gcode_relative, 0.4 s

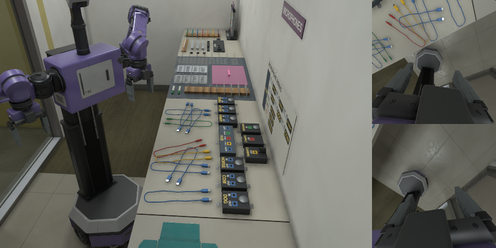R 345 -429 331, 0 0 -100, 0 -100 0, 94. L 473 -14 386, 0 0 -100, 0 -100 0, 94. Base. Camera 1345 -730 951, -55 63 -54, 75 66 0

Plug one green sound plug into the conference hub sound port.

T2 G91 G1 X0.3 Y0.0 Z-0.1
M100 (base) 102.7 0.0 0.0
